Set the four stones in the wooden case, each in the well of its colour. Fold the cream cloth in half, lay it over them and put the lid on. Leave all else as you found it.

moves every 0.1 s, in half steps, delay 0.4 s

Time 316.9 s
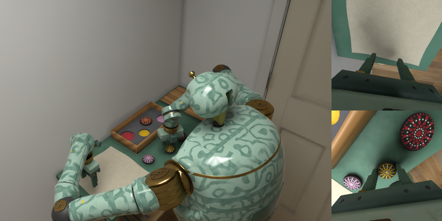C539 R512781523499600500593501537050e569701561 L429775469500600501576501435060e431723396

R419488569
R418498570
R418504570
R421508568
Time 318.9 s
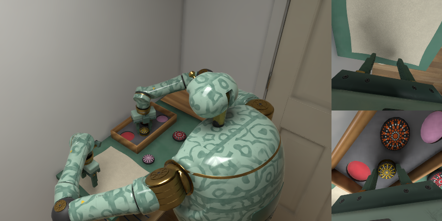C539 R480782551500600500593500537050e549704552 L429775469500600501576501435060e431723396

hold
hold
hold
R500480500
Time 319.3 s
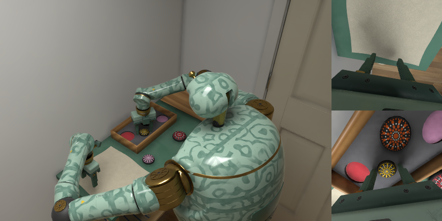C539 R480783551500600500593500537058e549704552 L429775469500600501576501435060e431723396

R500458497500500500507
R502436485
R507428466500500500512
R514450435
R519480406500500500503
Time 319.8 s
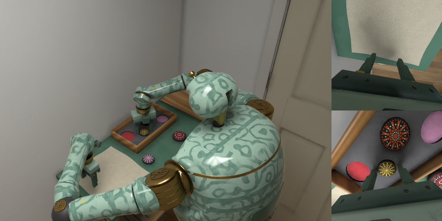C539 R480779551500600500593500537063e550702552 L429775469500600501576501435060e431723396

R520500389e494504497
R519502388
R520506389
R520510395
